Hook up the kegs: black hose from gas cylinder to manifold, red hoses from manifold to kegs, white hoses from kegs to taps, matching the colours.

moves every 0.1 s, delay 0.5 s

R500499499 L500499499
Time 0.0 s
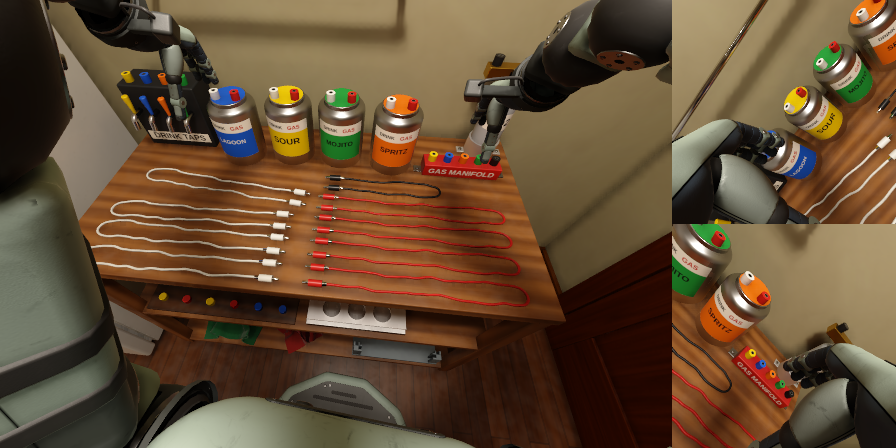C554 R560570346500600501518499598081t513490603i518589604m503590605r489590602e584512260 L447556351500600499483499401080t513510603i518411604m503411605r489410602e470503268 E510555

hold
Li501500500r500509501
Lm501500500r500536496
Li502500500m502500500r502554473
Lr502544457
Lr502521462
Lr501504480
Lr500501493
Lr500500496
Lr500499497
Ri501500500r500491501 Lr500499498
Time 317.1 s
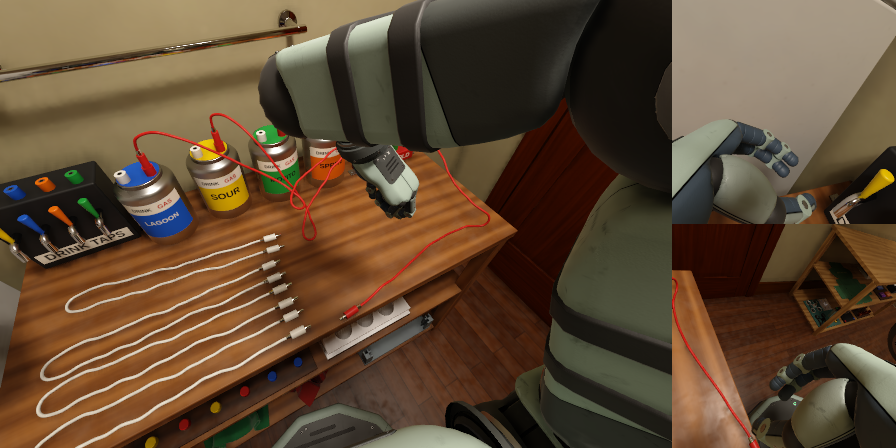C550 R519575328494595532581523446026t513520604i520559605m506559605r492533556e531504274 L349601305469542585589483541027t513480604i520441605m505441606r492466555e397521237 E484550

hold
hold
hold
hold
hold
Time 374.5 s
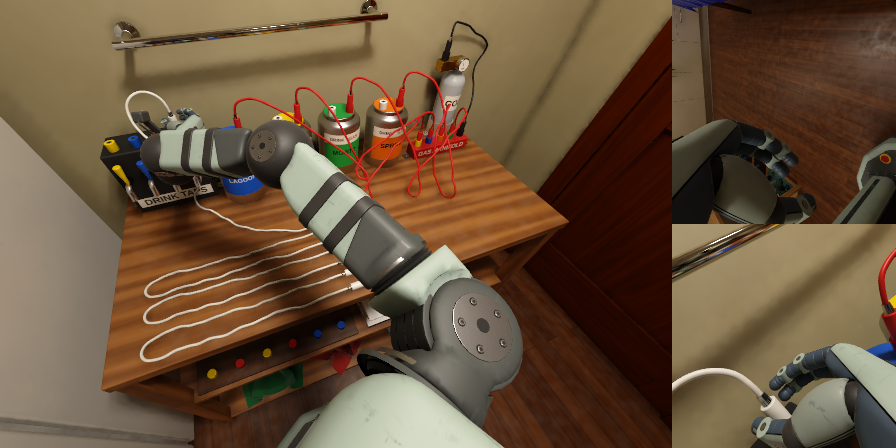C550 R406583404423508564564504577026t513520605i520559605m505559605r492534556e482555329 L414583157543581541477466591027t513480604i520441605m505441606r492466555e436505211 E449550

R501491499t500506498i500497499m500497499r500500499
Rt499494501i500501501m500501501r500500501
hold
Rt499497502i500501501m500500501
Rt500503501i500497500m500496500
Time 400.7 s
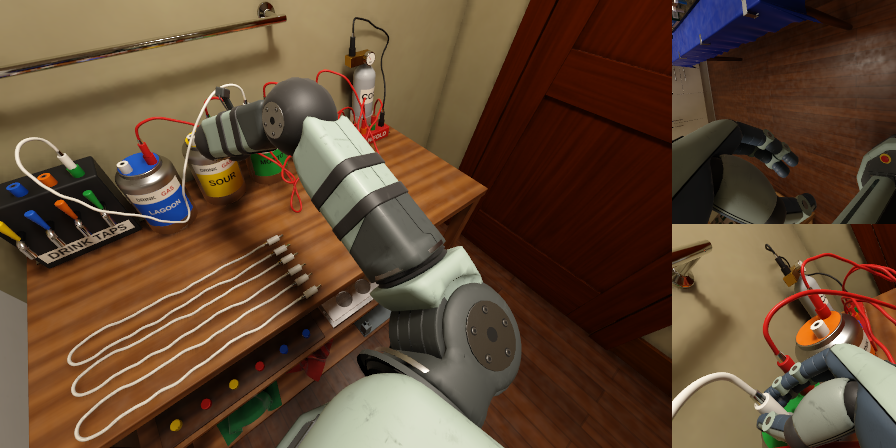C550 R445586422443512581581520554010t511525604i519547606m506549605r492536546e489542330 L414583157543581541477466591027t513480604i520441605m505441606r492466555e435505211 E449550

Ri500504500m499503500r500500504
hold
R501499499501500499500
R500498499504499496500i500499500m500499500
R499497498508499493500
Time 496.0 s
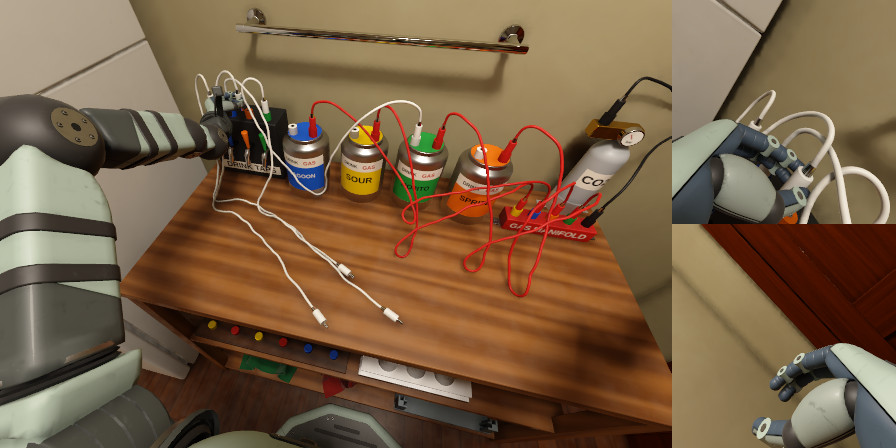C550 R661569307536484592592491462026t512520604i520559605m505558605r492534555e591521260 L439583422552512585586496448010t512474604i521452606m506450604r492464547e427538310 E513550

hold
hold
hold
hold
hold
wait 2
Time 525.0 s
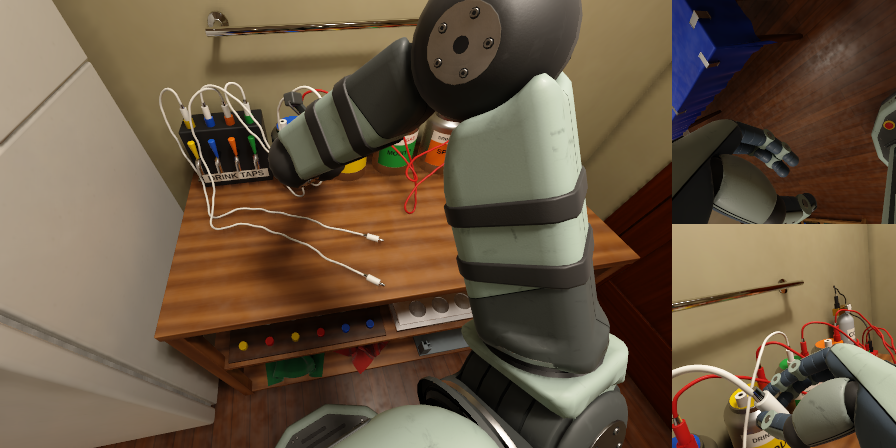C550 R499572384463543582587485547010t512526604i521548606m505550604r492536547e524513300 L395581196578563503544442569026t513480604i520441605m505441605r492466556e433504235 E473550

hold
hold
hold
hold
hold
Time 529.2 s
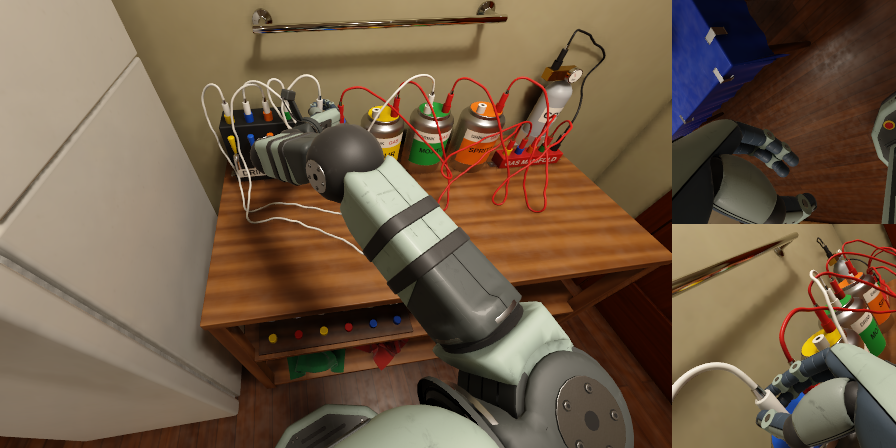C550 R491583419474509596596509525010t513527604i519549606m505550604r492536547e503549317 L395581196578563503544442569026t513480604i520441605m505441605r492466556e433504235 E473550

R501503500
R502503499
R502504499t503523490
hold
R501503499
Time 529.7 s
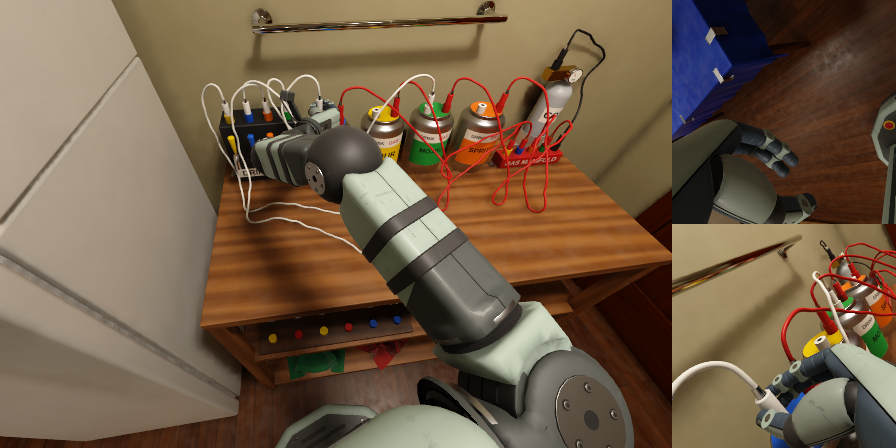C550 R491583420474510596596506526010t513527604i519549606m505550604r492536547e503550317 L395581196578563503544442569026t513480604i520441605m505441605r492466556e433504235 E473550

hold
hold
R500503500499500497500
R500503500499500495500t501523490
R500504500499500496500
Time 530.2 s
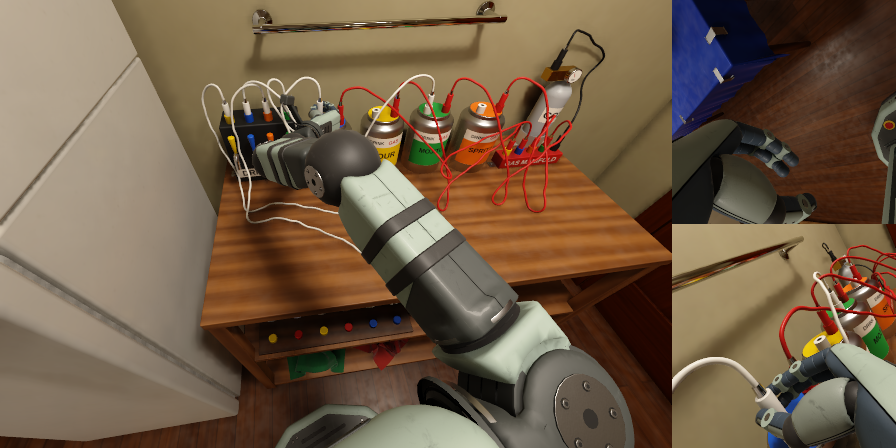C550 R491585420474509596597504526010t514527604i519550607m505550604r492536547e502551317 L395581196578563503544442569026t513480604i520441605m505441605r492466556e433504235 E473550

R500506500
R501507500
R501508500t499522490
hold
hold
R500501499
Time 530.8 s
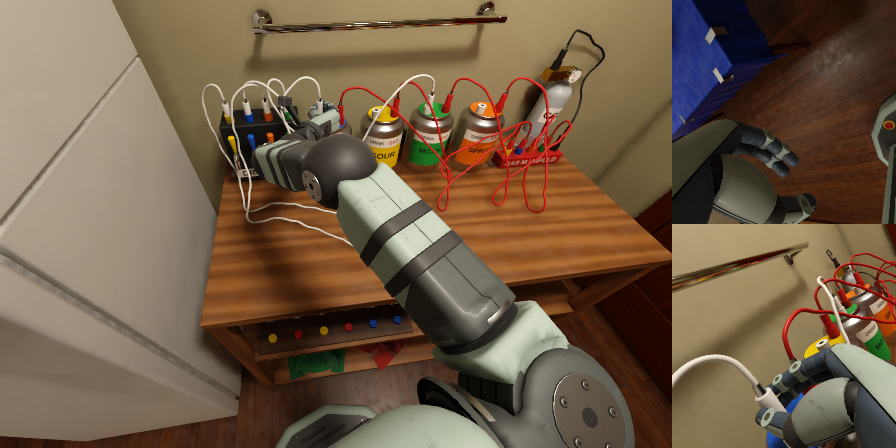C550 R490585420475511596597499526010t514527604i520550607m505550604r492536547e502553317 L395582196578563503544442569026t513480604i520441605m505441605r492466556e433504235 E473550

R500496499
R502495499499500503500t498522491
R503497498500500505500
R503500498501500504500
R502502499
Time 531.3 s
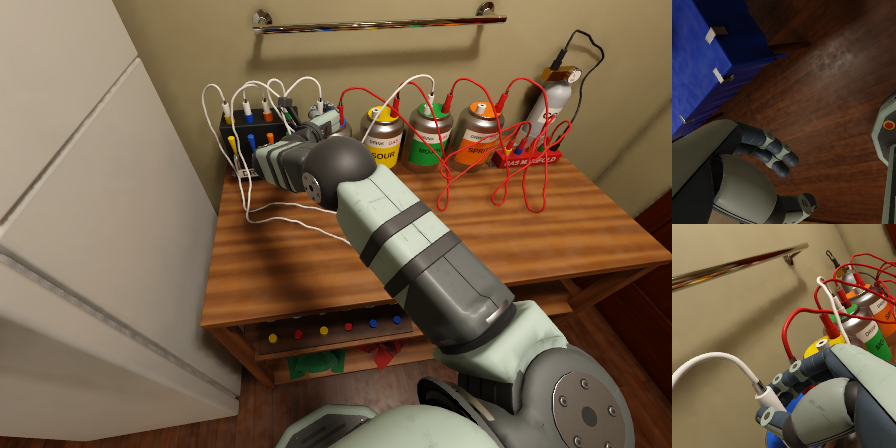C550 R490585421475510596597499525010t515528603i520550607m505550604r492536547e501554318 L395582196578563503544442569026t513480604i520441605m505441605r492466556e433504236 E473550

R502504499t504522491i499488495
R502506499
hold
hold
hold
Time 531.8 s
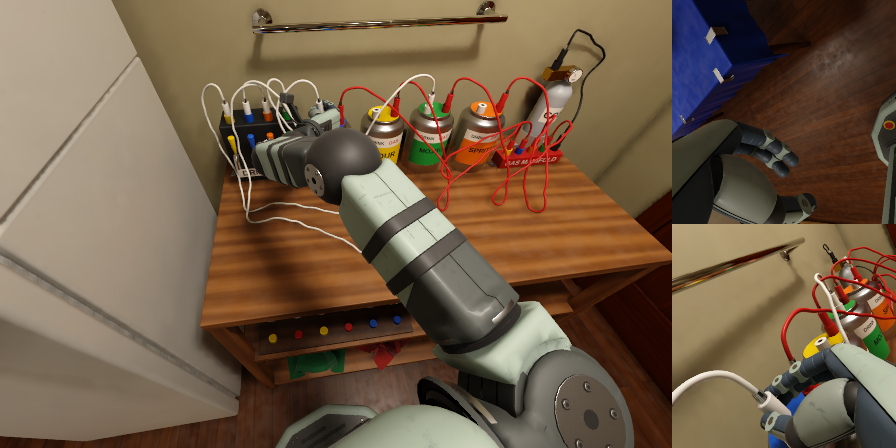C550 R491584420474510596597504526010t509528603i519548606m505552605r492536547e502551317 L395581196578563503544442569026t513480604i520441605m505441605r492466556e433504235 E473550

R502501500t504522491m499488494
R501497500
R500497500
R499498499
R499500499
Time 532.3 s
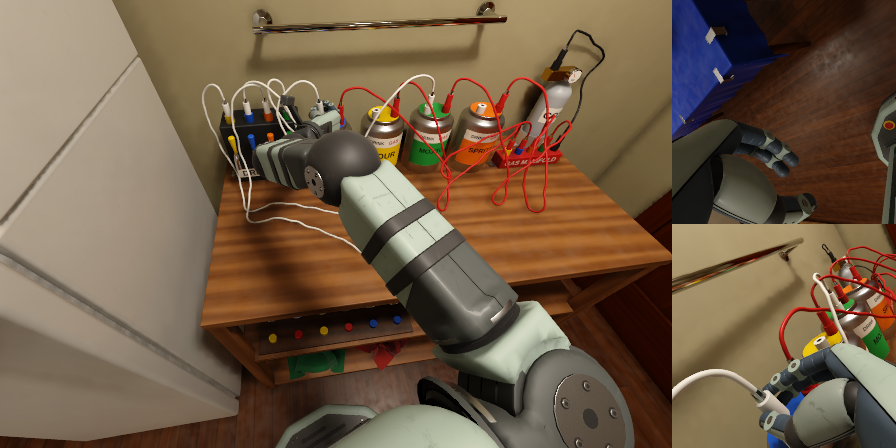C550 R491584420474509596597504526010t510527603i522548606m505551605r492536547e502552317 L395582196578563503544442569026t513480604i520441605m505441605r492466556e433504235 E473550

R500502499
R501504499t506522491i496488495
R502505499
hold
hold
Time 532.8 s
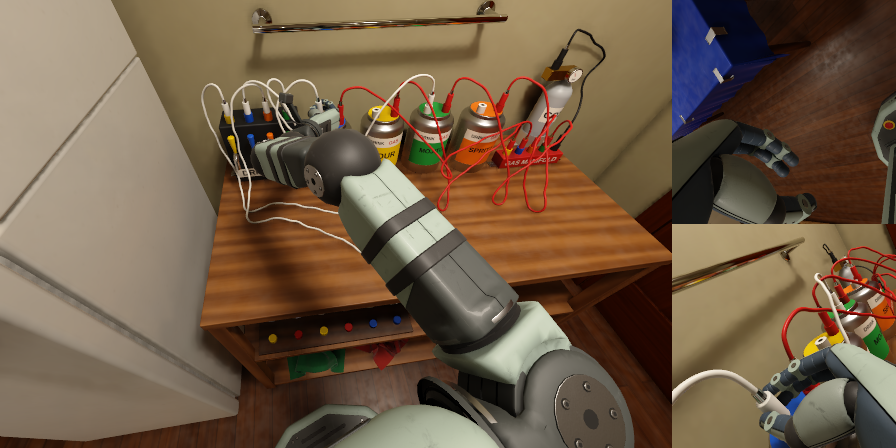C550 R490584420474510596597504526010t510527603i522548606m505551605r492536547e502551317 L395581196578563503544442569026t513480604i520441605m505441605r492466556e433504235 E473550

hold
R500500500
R500497499
R500497498
R501497497
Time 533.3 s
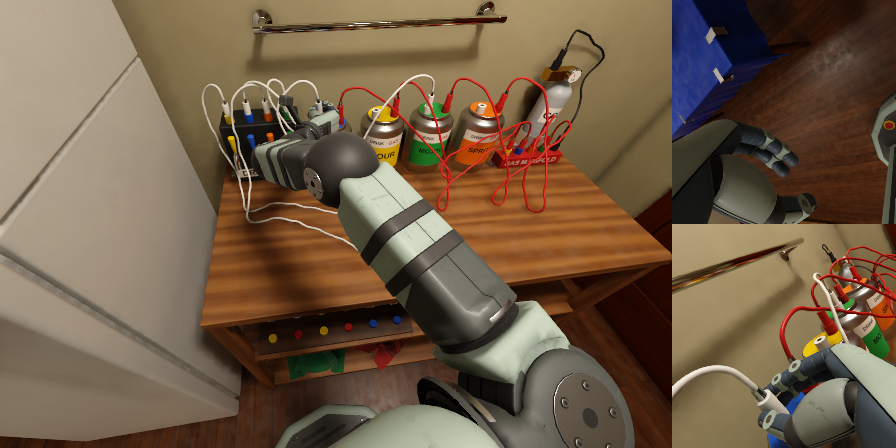C550 R490584420474509596597504526010t512527603i520549606m505551605r492536547e502552317 L395582196578563503544442569026t513480604i520441605m505441605r492466556e433504235 E473550

R501500497
R501502498
R501504499
R501505499
R501505499
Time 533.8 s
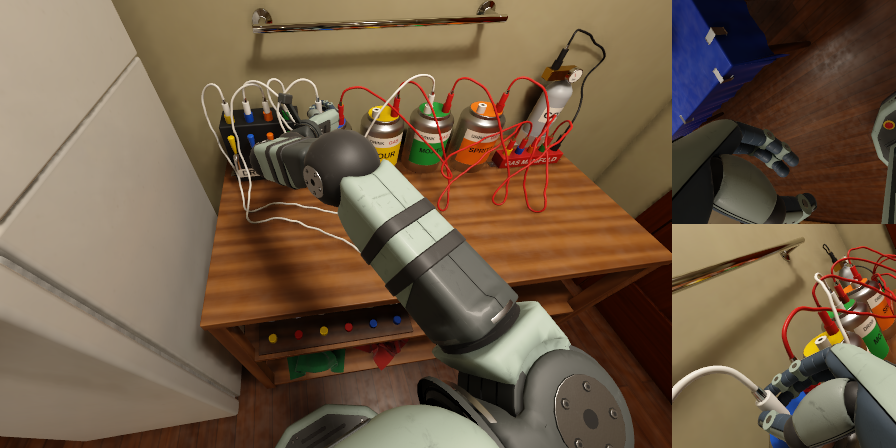C550 R490584419474510596597504526010t512527603i520549606m505551605r492536547e502551316 L395581196578563503544442569026t513480604i520441605m505441605r492466556e433504235 E473550

hold
hold
R501499499
R502494497
R505492489499500501500
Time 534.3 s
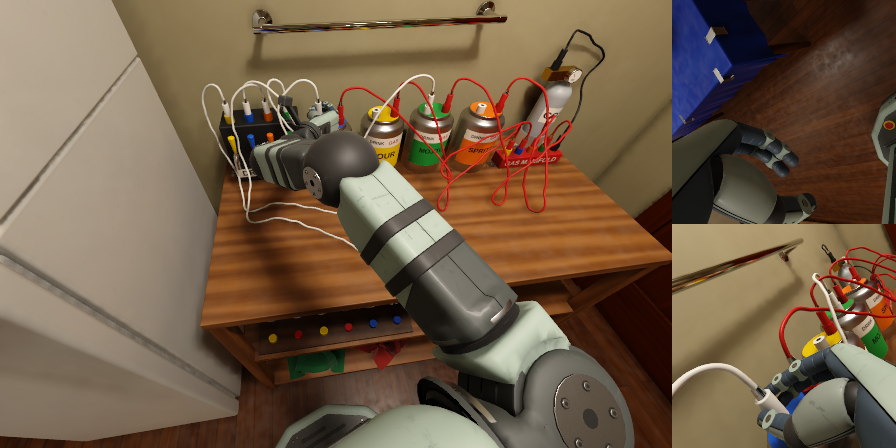C550 R490584419474509596597504525010t513527604i520549606m505551605r492536547e502552317 L395581196578563503544442569026t513480604i520441605m505441605r492466556e433504235 E473550

R508491480499500502500
R510494473
R511496473498501502500
R510499476e502483491
R509500479
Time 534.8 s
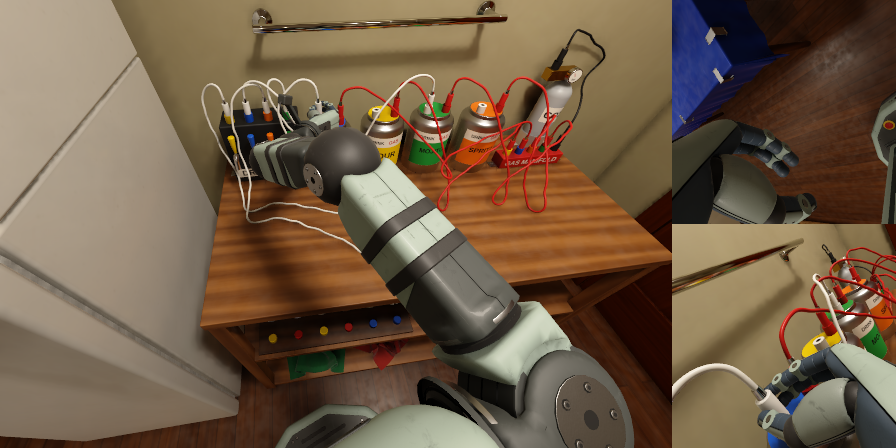C550 R490583418474510596597504526010t512527603i520549606m505551605r492536547e502550316 L395581196578563503544442569026t513480604i520441605m505441605r492466556e433504235 E473550

R506500483499500501500
R505499488
R504499493
hold
hold
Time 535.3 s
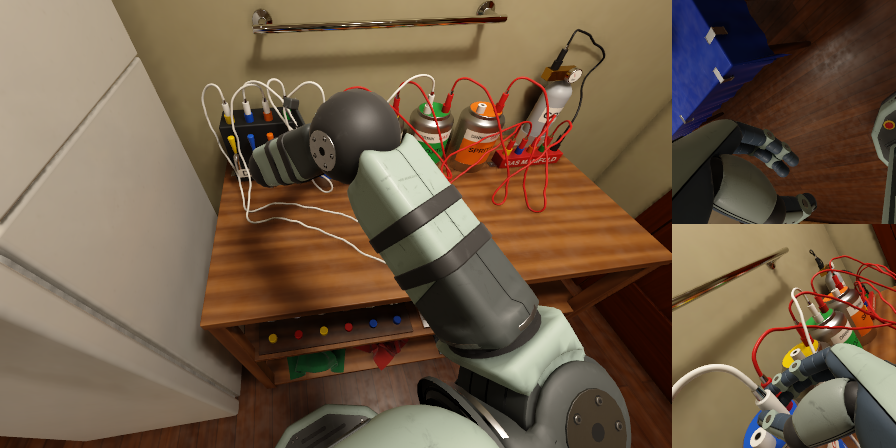C550 R494582406474512596597507525010t512527603i520549606m505551605r492536547e505538312 L395581196578563503544442569026t513480604i520441605m505441605r492466556e433504235 E473550

hold
R499500508500500501500
R496500518
R493501527
R492502530501500500500
R492502528
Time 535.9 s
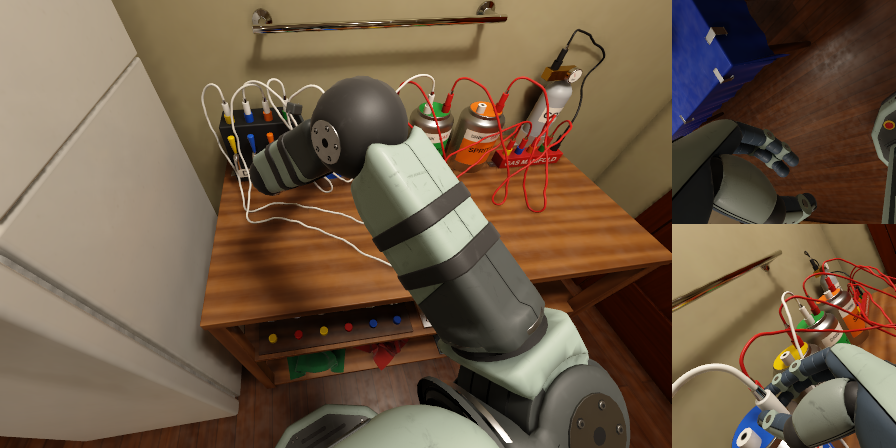C550 R496582402474512596596508525010t512527603i520549606m505551605r492536547e506534310 L395581196578563503544442569026t513480604i520441605m505441605r492466556e433504235 E473550

R494501523
R497500515
R499500509500500501500
R500500504
hold
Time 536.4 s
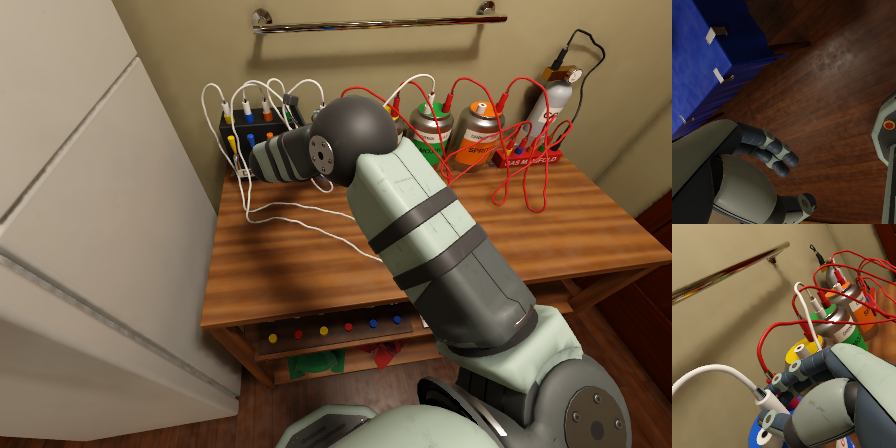C550 R493582412474512596597509525010t512527603i520549606m505551605r492536547e504541314 L395581196578563503544442569026t513480604i520441605m505441605r492466556e433504235 E473550

hold
hold
hold
hold
R502499499
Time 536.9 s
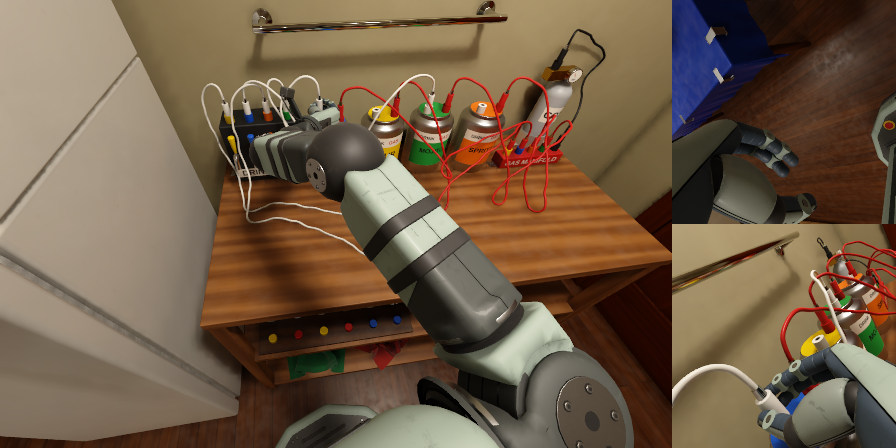C550 R490583420475511596597509525010t512527603i520549606m505551605r492536547e503549316 L395581196578563503544442569026t513480604i520441605m505441605r492466556e433504235 E473550

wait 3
R502501497
R502502496
R502503496
R502503498
R501503499
R501504500
hold
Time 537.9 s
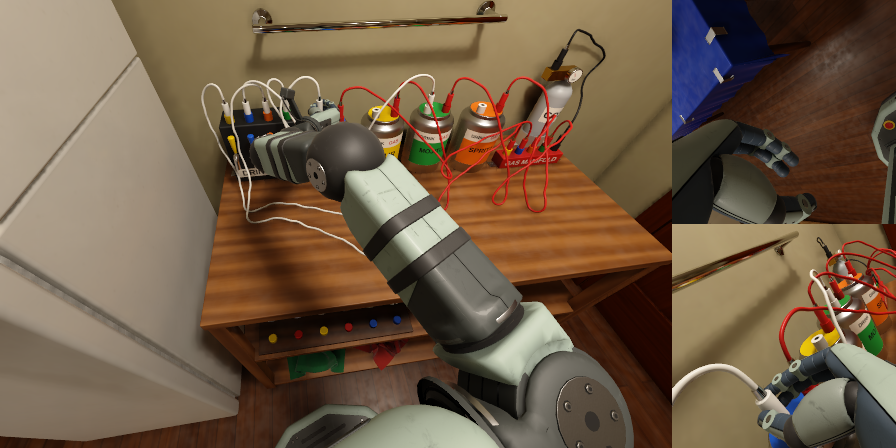C550 R491583419474511596596509525010t512527603i520549606m505551605r492536547e503549316 L395581196578563503544442569026t513480604i520441605m505441605r492466556e433504235 E473550

hold
R501505499
R502506499499500499500
R501507500
R501508500
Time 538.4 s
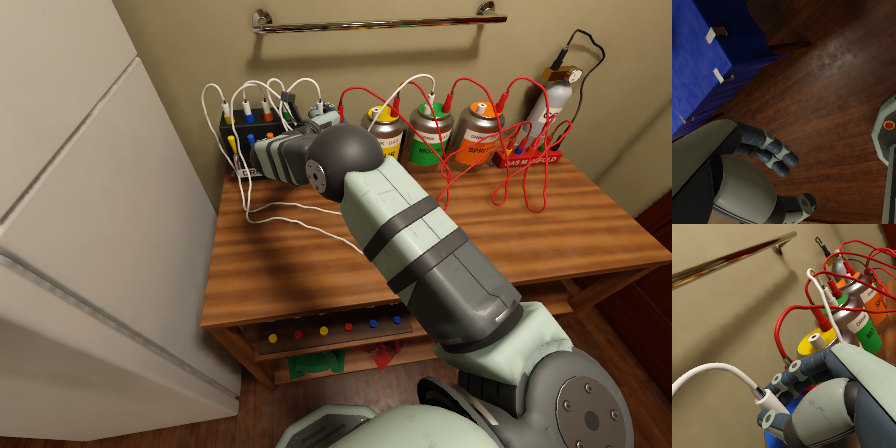C550 R491584419475511596597509525010t513527604i520549606m505551605r492536547e503549317 L395581196578563503544442569026t513480604i520441605m505441605r492466556e433504235 E473550

hold
hold
Rt500522491
hold
R500506500
R500501500
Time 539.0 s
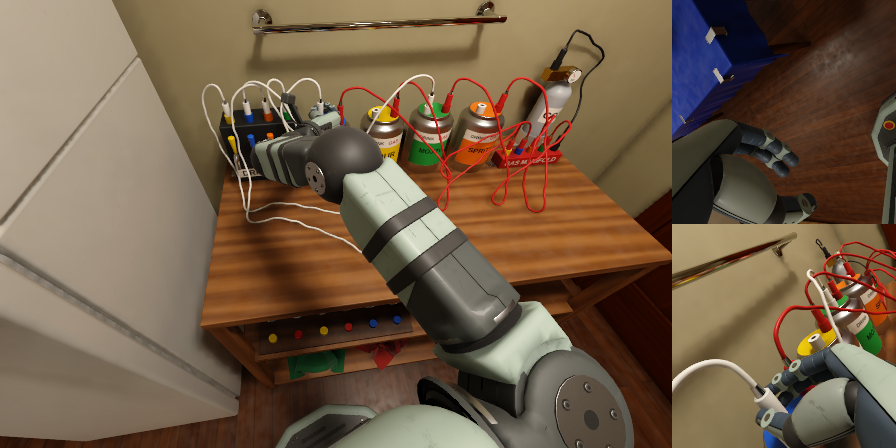C550 R491585419475510596597508524010t514527604i520549606m505550604r492536547e503550317 L395582196578563503544442569026t513480604i520441605m505441605r492466556e433504236 E473550

R500496500
R501496501
R502497502500500501500
R502500501
R502502500
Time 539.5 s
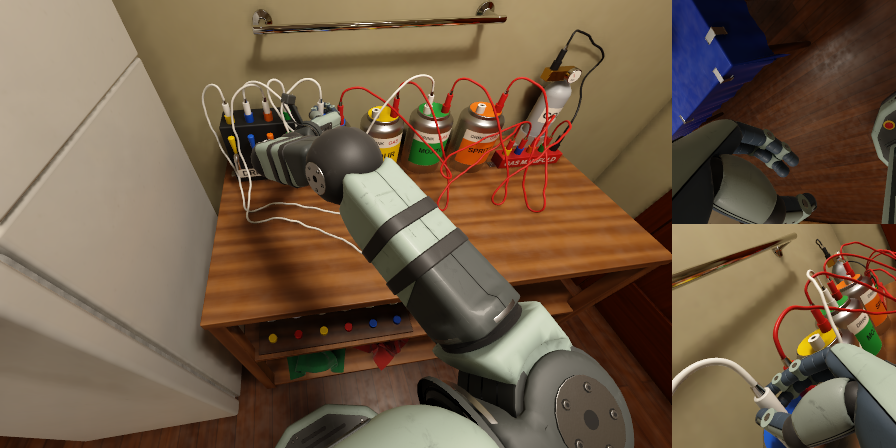C550 R491585419475510596597508524010t514527604i521549606m505550604r492536547e503550317 L395582196578563503544442569026t513480604i520441605m505441605r492466556e433504236 E473550

R501504500
R501504500
R501503499
hold
hold
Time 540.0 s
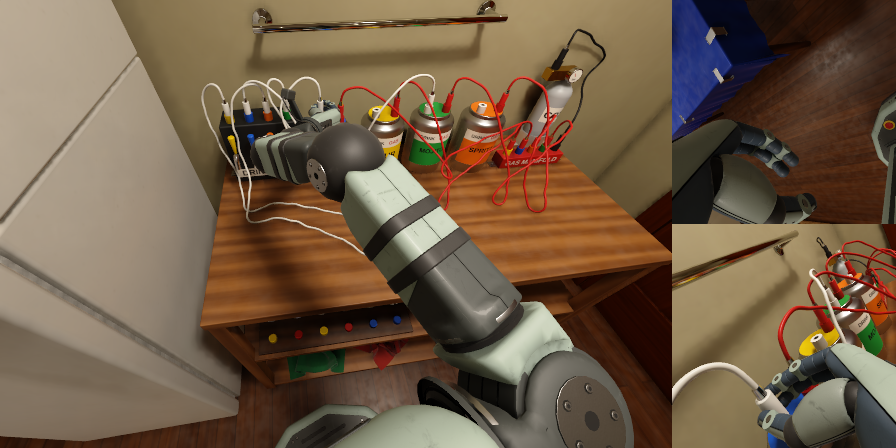C550 R491584420475511596597509524010t512527603i520549606m505550604r492536547e503549317 L395581196578563503544442569026t513480604i520441605m505441605r492466556e433504235 E473550

hold
R501501500498500499500t502523491i497486495m500488494
R501501500496500498500t502524490
R502503500
R502505500m498488494
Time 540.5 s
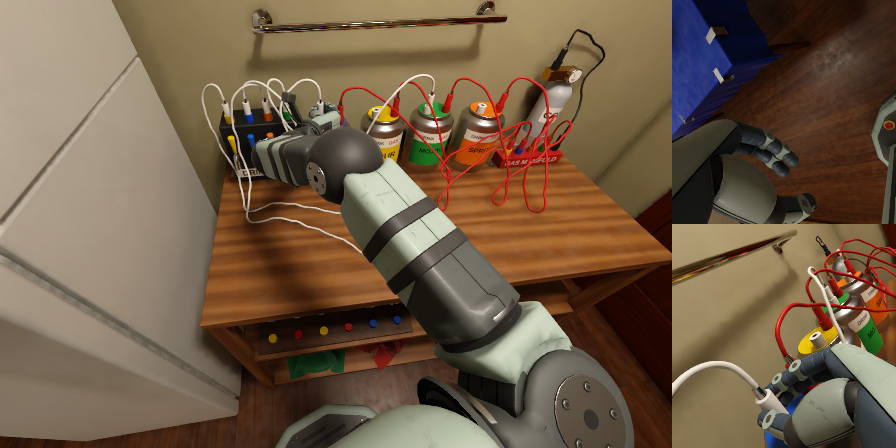C550 R491585420475511596597509524010t512527603i520549606m505550605r492536547e503551317 L395581196578563503544442569026t513480604i520441605m505441605r492466556e433504235 E473550

R502507499
R501508499
R501509499
R500510500
hold
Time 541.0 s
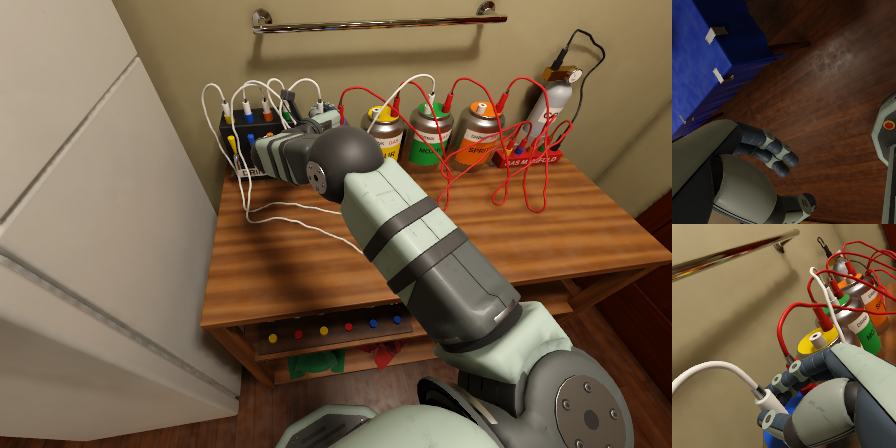C550 R491585420475514596597508524010t512527604i520549606m507550604r492536547e503550317 L395581196578563503544442569026t513480604i520441605m505441605r492466556e433504235 E473550

hold
hold
R502503499
R503499499t500518493i498489496m499491496
Rt500506498i499496499m500497499
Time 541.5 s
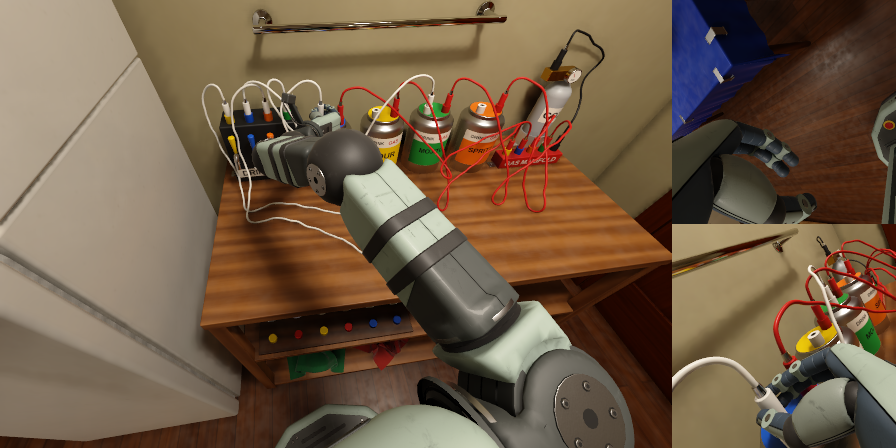C550 R491586420475513596597508524010t514527604i520549607m505550604r492536547e503552318 L395582196578563503544442569026t513480604i520441605m505441605r492466556e433504235 E473550

Rt501500500i500501500m500501500
R502500499t501500500
Rt501500500i500501500m500501500
Ri500501500m500501500
Rt500498500i500503500m500503500
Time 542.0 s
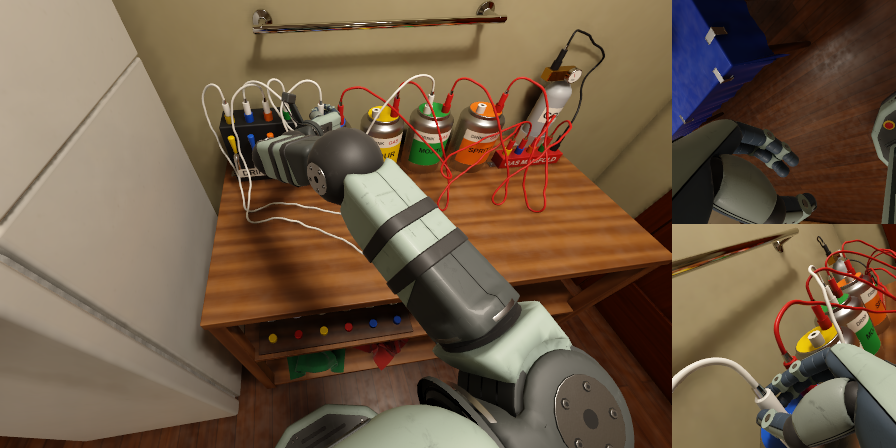C550 R491586420475514596597508524010t513527604i520549607m505550604r492536547e503551318 L395581196578563503544442569026t513480604i520441605m505441605r492466556e433504235 E473550

Rt499495500i499507499m500506500r500499503
Rt499494500i500507499r500498505
Rt499496500i500505499r500498506
R501498499501499499500t499499500r500499505
R500496499504499497500t499502500r500500504
R499493498508499495500i500499500
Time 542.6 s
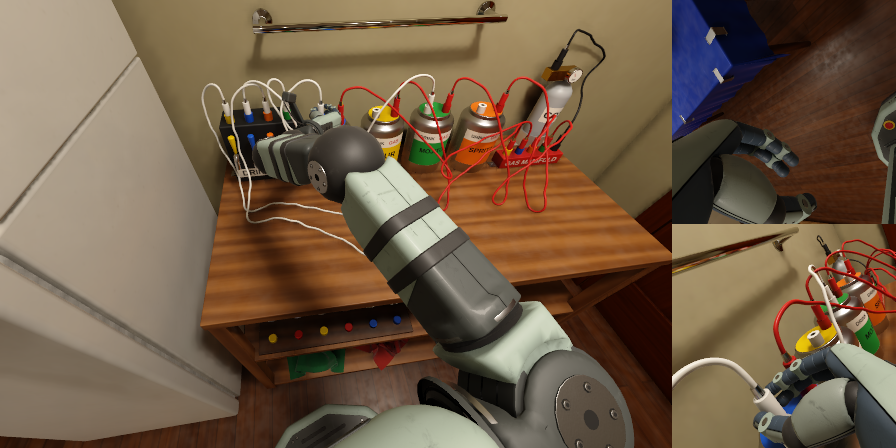C550 R491586420475515596597508524017t514523604i520552607m505553605r492536547e503550317 L395581196578563503544442569026t513480604i520441605m505441605r492466556e433504235 E473550

R500495498506499496500i500499500
hold
hold
R501500499501500500500
hold
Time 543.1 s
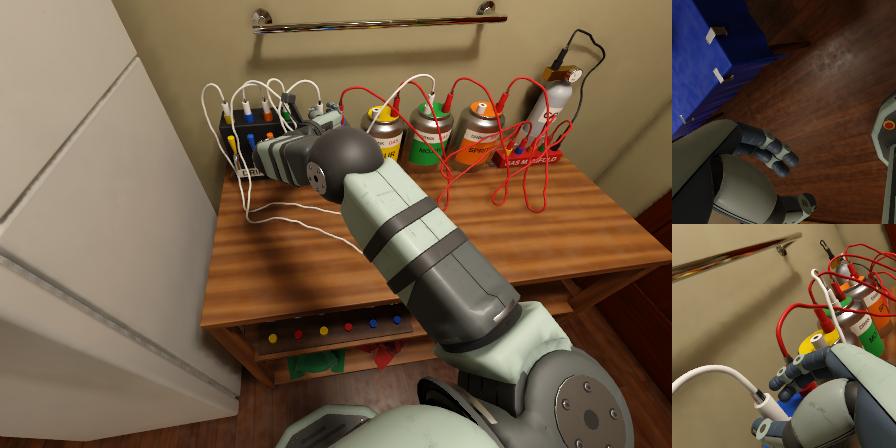C550 R491585420474512596597504525026t513520604i520558605m505558605r492534554e503550317 L395581196578563503544442569026t513480604i520441605m505441605r492466556e433504235 E473550

R501500499500500500500
R501498499i500499500m500499501
R501493499t500503500i500498500m500499500
R501488499t501510498i499494499m500496499r500500499
R501485499t500501500i500499500m500499500r500500501
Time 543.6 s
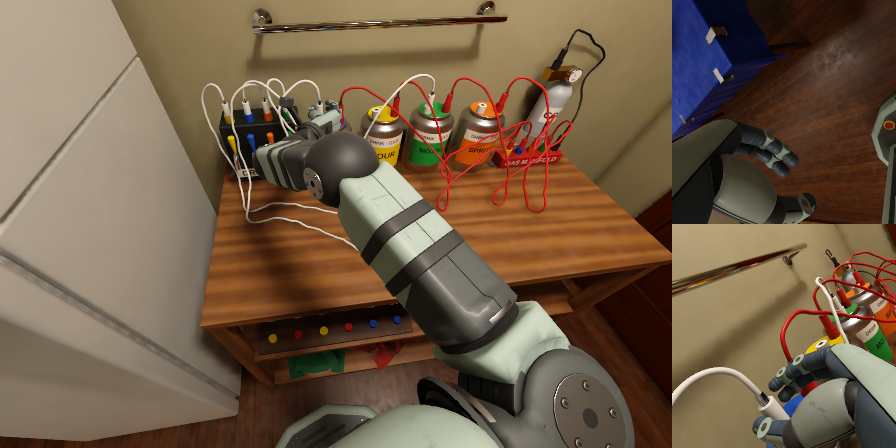C550 R491584420474508596597500526024t512521604i520557605m505558605r492534555e502552317 L395581196578563503544442569026t513480604i520441605m505441605r492466556e433504235 E473550

R502486499i500501500m500501500
R502491499r500500501
hold
R501499500i500501500
Rt500501500i500498500m500499500
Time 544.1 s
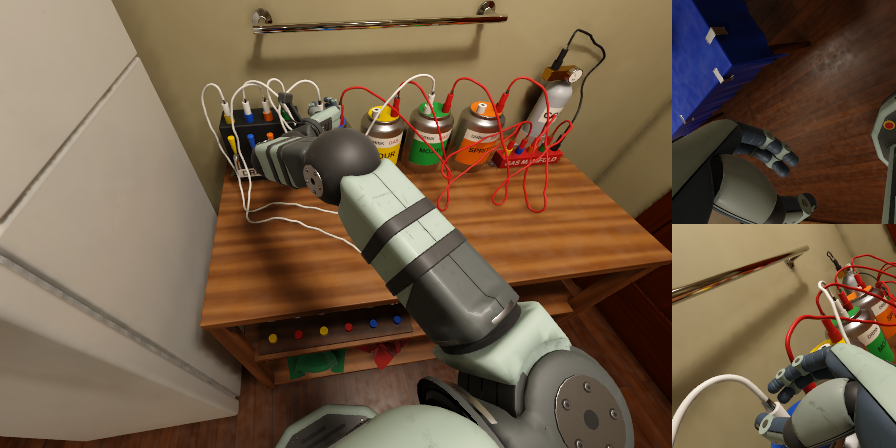C550 R491581420474509596597500526016t513526603i519554605m505555605r492534555e502550316 L395581196578563503544442569026t513480604i520441605m505441605r492466556e433504235 E473550

Rt500504500i500495500m500496500
hold
Rt500504500i500495500m500496500
Rt500503500i500495500m500496500
Rt500503500i500495500m500496500
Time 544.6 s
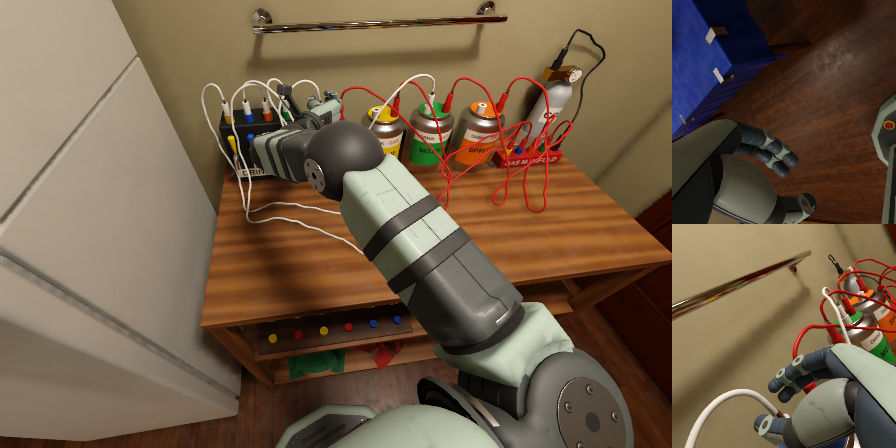C550 R491578420474509596597500526021t512523604i520556605m505557605r492534556e503548316 L395581196578563503544442569026t513480604i520441605m505441605r492466556e433504235 E473550

Rt500503500i500494500m500496500
Rt500503500i500494500m500496500
Rt500504500i500494499m500496500
Rt500504500i500493498m500496500
Rt500506500m500495500
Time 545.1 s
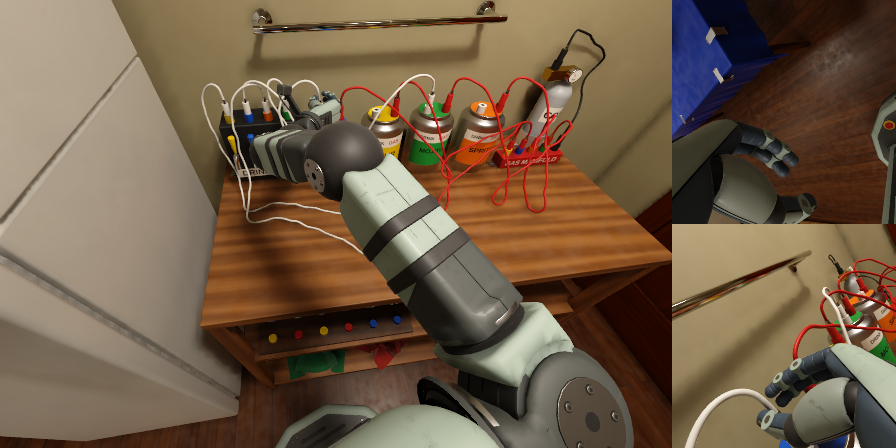C550 R491578420474509596597500526010t513528604i520549606m505551605r492534556e503548316 L395581196578563503544442569026t513480604i520441605m505441605r492466556e433504235 E473550

Rt500506498i498496499m500498499
Rt501517494i496491497m499493496r500500498
Rt502525489i495487494m499489493
R502501499t502518493i497491496m499492496r500500497
R502505499t502515495i498492497m500494498
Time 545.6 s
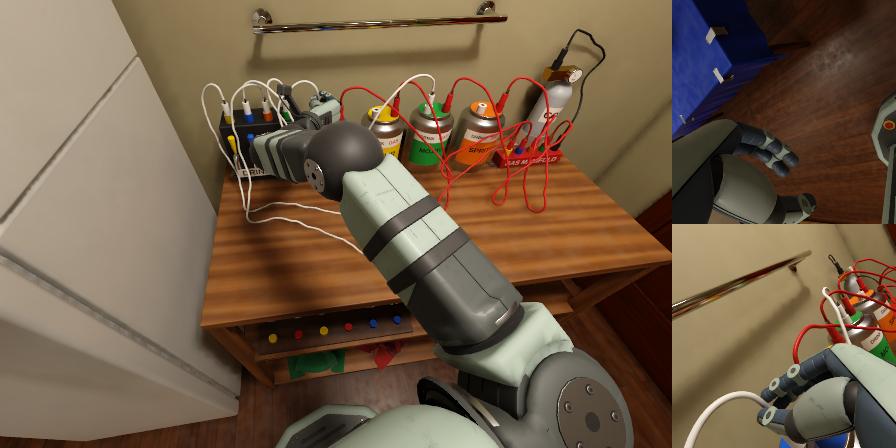C550 R491578420474509596597500526003t513529605i521543606m505546606r492534556e503548316 L395581196578563503544442569026t513480604i520441605m505441605r492466556e433504235 E473550

R502510500t502511497i499494498m500496499r500500498
R501514500r500500498
R500516500
R500519501r500501499
R500521501i498494498
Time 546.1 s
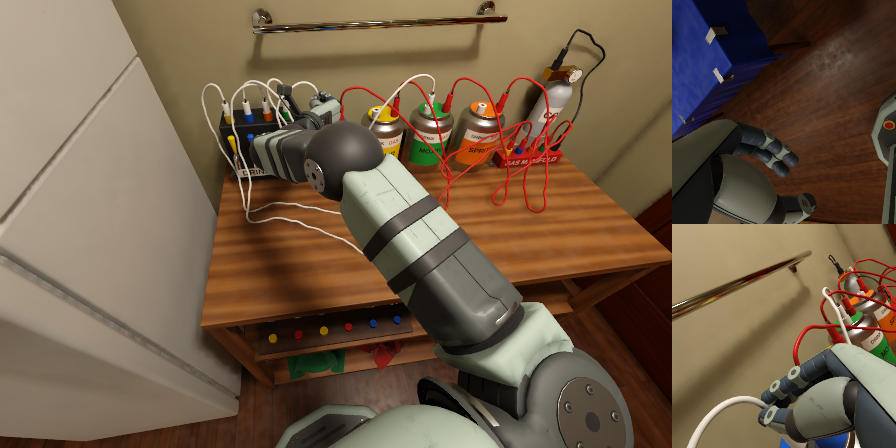C550 R491578420474508596597500526002t512529605i520543606m505545605r492534553e503548316 L395581196578563503544442569026t513480604i520441605m505441605r492466556e433504235 E473550

R500522501r500500501
R499524501
R498527501t496513496i497492497m499494497
R498527502t496514495m499493497
Rt497515495i497491497r500501499
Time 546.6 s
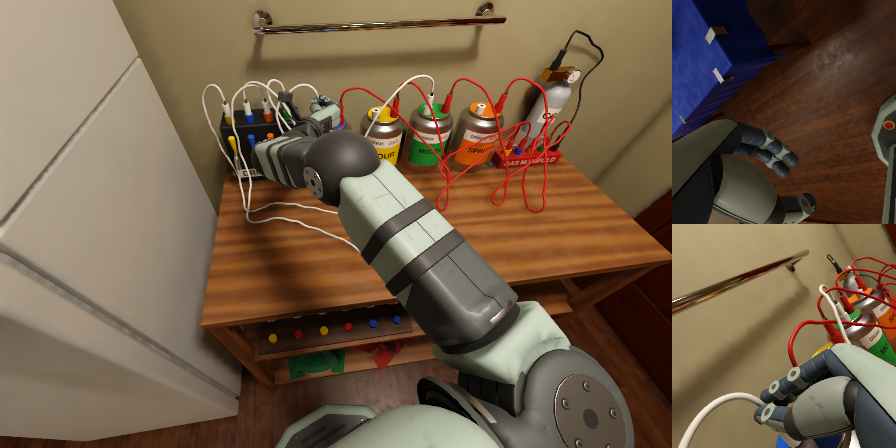C549 R491581421474506596597500526003t516529606i521543606m506546606r492534551e502551318 L395582197578563503544442569026t513480604i520441605m505441605r492466556e433504236 E473550

Rt497516494i497490496m498491496
Rt497517494i496489496
Rt497518493i496489496m497490495r500500499
R499519503t497519493m497489495
R499513503t497520492i495488495r500500499
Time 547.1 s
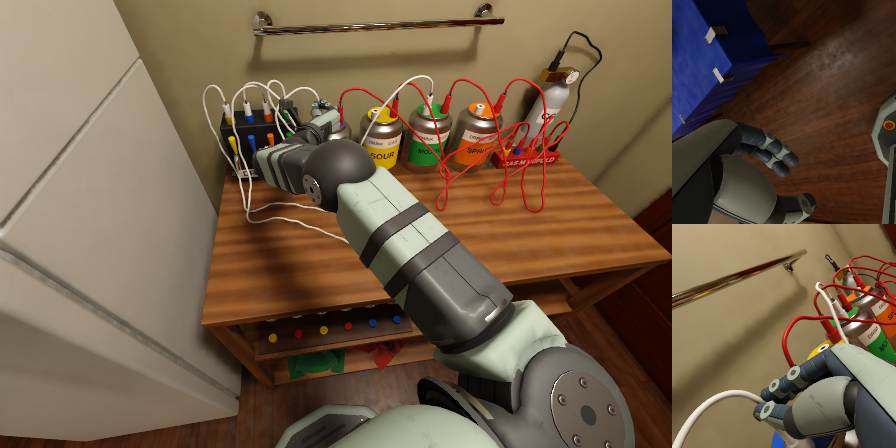C549 R491583421475504597597499525003t518530605i521544606m507548606r492534552e501555320 L395582197578563503544442568026t513480604i520441605m505441605r492466556e433504237 E473550

R499506503t497522491m499487494
R500501502i495487495r500500499
R500496502t498523490i497485494m499486493
R501493501r500501499
R501491500t497516494i498492497m500495497r500500501
R501492500t497502498i501505500m502504499r500499504
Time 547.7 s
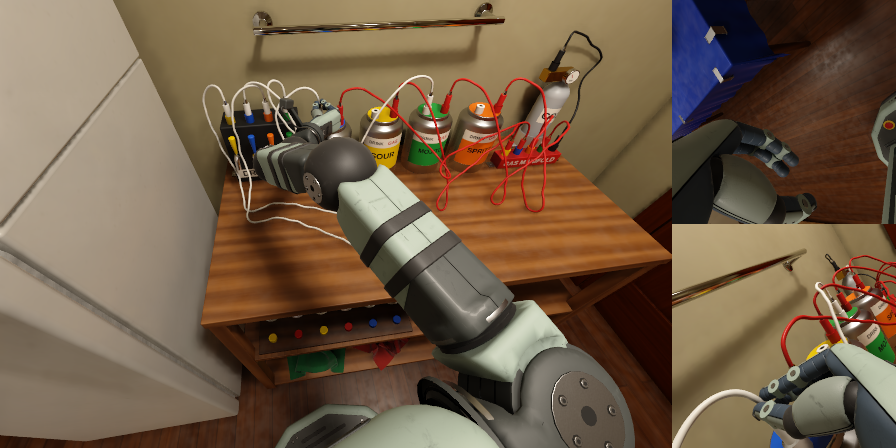C549 R491583421475505597597499525004t518530605i522544606m505548607r492535550e501554319 L395582197578563503544442568026t513480604i520441605m505441605r492466556e433504237 E473550

Rt496492499i500510499m502512500r500499505
Rt497491499i500517500m501515500r500499505
Rt499490499i500517499m501511500
Rt500495500i501509499m500504500
R501500499
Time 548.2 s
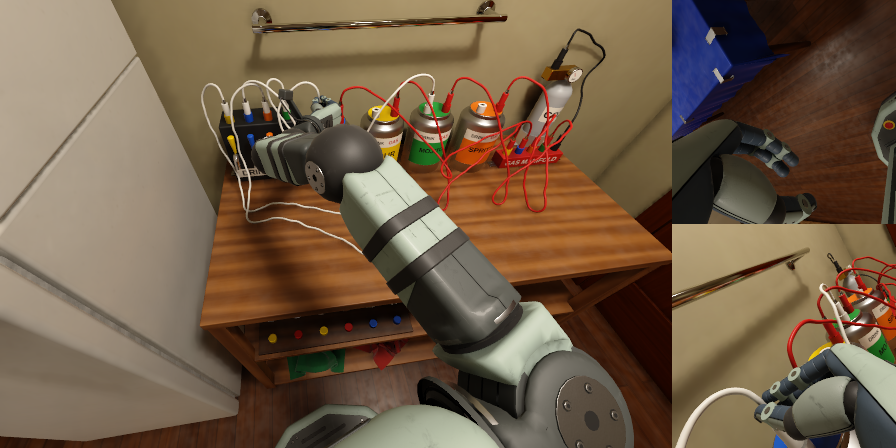C550 R491581420474509596597500526002t516529605i519543606m503545605r492536549e503549316 L395581196578563503544442569026t513480604i520441605m505441605r492466556e433504235 E473550

Ri500499500
R502500496t500501500
R504500491
R506500484e498489494
R507500477
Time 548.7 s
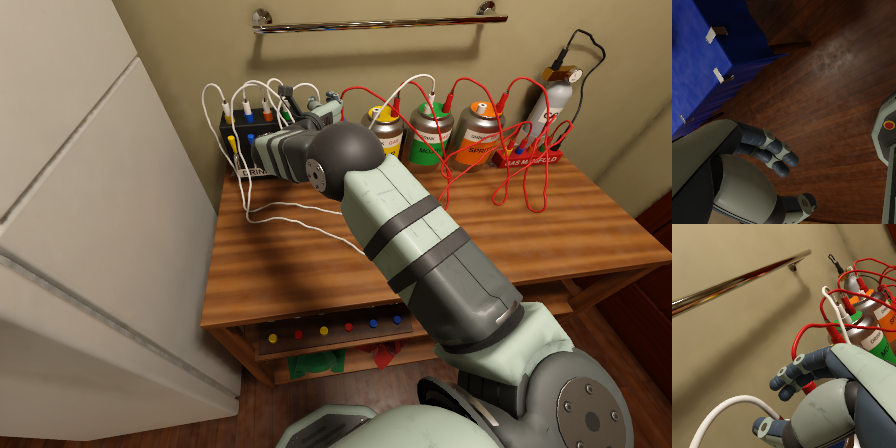C550 R491579420474509596597500526027t512520604i520560605m505559605r492534555e503548316 L395581196578563503544442569026t513480604i520441605m505441605r492466556e433504235 E473550

R509502471
R510505467
R510507469
R508507474
R505505482
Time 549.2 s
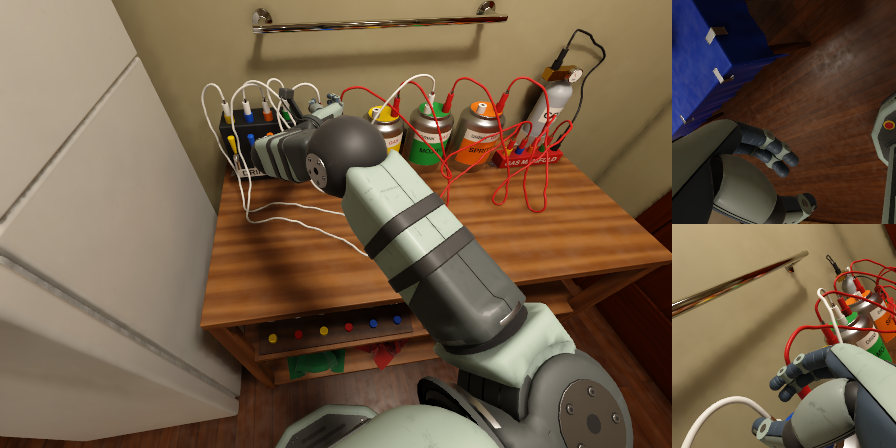C550 R492579417474509596597500526026t512520604i520559605m505559605r492534555e503545315 L395581196578563503544442569026t513480604i520441605m505441605r492466556e433504235 E473550

R503502491
hold
hold
hold
hold
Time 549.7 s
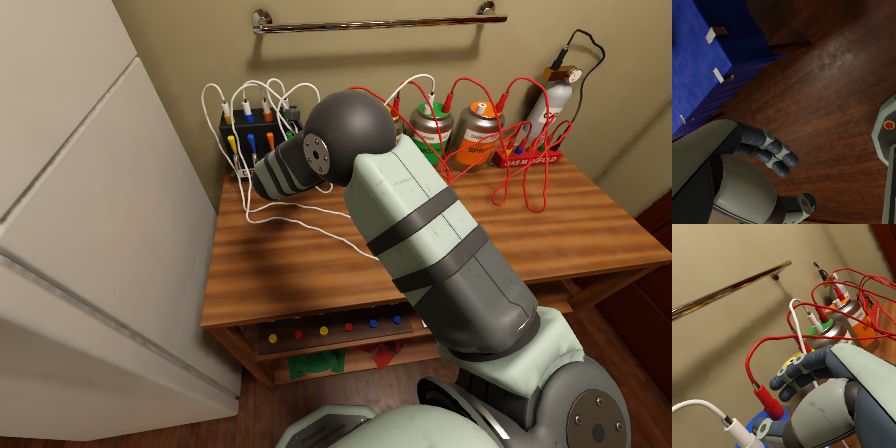C550 R496582402474509596597500526026t512520604i520559605m505559605r492534555e503537311 L395581196578563503544442569026t513480604i520441605m505441605r492466556e433504235 E473550

R504497489
R508494478e496487486
R512489466500500499500e494480477
R516487459499499498500
R522487460495497495500
R528489466491495492500e527465485
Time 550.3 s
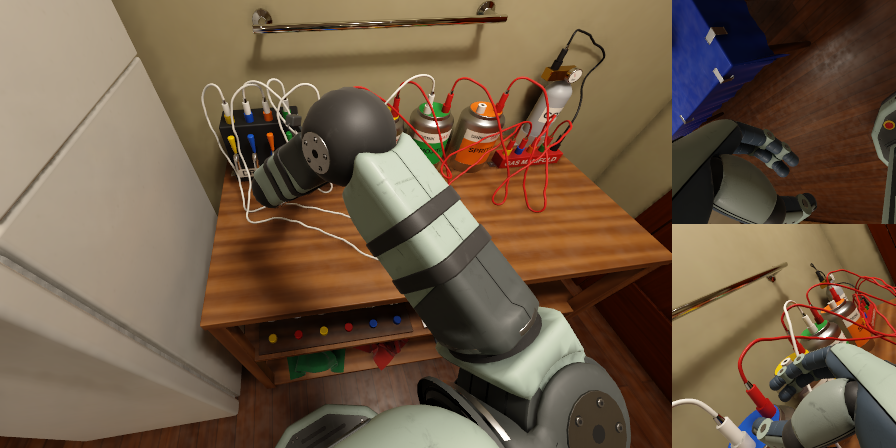C550 R497583399474509596597500526026t512520604i520559605m505559605r492534555e503536310 L395581196578563503544442569026t513480604i520441605m505441605r492466556e433504235 E473550

R531491476488494489500e537466490
R530494484487493488500
R528496489487492488500
R527496491487492489500
R527495491487493489500
